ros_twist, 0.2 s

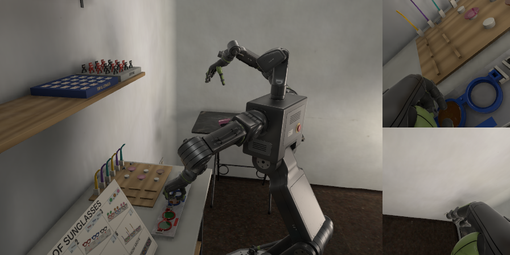R 481 -178 453, 0 0 -100, 100 0 0, 96, tips 15 -12 123, 21 106 124, 4 106 125, -13 107 122, -28 104 102. L 287 381 20, 0 0 -100, -87 -49 0, 6, tips 17 -31 105, 18 -61 106, 6 -44 73, -10 -40 65, -21 -39 59. Base. Camera -480 1206 782, 60 -73 -34, -77 -64 1

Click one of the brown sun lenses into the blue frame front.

right_twist: {linear: {x: 0.000, y: 0.000, z: 0.000}, angular: {x: 0.00, y: 0.00, z: 0.00}}
right_gripper: {position: 0.096}
right_thumb: {thumb_x: 0.000, thumb_y: 0.000, thumb_z: 0.000}
right_index: {index_x: 0.000, index_y: 0.000, index_z: 0.000}
right_middle: {middle_x: 0.000, middle_y: 0.000, middle_z: 0.000}
right_ring: {ring_x: 0.000, ring_y: 0.000, ring_z: 0.000}
right_little: {little_x: 0.000, little_y: 0.000, little_z: 0.000}
left_twist: {linear: {x: -0.003, y: -0.002, z: -0.048}, angular: {x: 0.01, y: -0.04, z: -0.04}}
left_gripper: {position: 0.010}
left_thumb: {thumb_x: 0.001, thumb_y: 0.013, thumb_z: 0.005}
left_index: {index_x: -0.006, index_y: -0.017, index_z: 0.006}
left_middle: {middle_x: 0.000, middle_y: 0.000, middle_z: 0.000}
left_ring: {ring_x: 0.002, ring_y: 0.000, ring_z: 0.005}
left_little: {little_x: -0.002, little_y: 0.000, little_z: 0.005}
cmd_vel: {linear: {x: 0.000, y: 0.000}, angular: {z: 0.00}}
